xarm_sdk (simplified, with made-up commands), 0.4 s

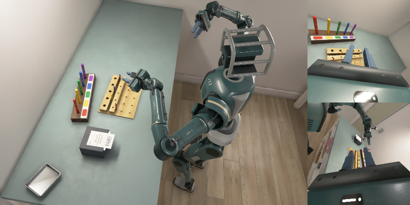R 311 -153 406, 9 95 -31, 42 25 87, 30. L 516 233 293, 89 -23 -40, -10 -94 32, 30. Base. Camera 46 963 1219, 23 -56 -80, -88 -47 7
right.set_servo_cartesian([310.9, -152.8, 405.9, 109.7, -22.1, 166.8])
right.set_gripper_position(234)
left.set_servo_cartesian([516.1, 233.3, 293.1, 141.4, -59.4, 28.3])
left.set_gripper_position(229)
base.move(0.0, 0.0, 0.0)

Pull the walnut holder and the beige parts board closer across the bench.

right.set_servo_cartesian([338.1, -192.5, 377.5, 103.7, -41.5, 140.9])
left.set_servo_cartesian([511.5, 241.6, 293.0, 154.1, -59.5, 23.1])
base.move(-0.2, -0.3, 0.0)
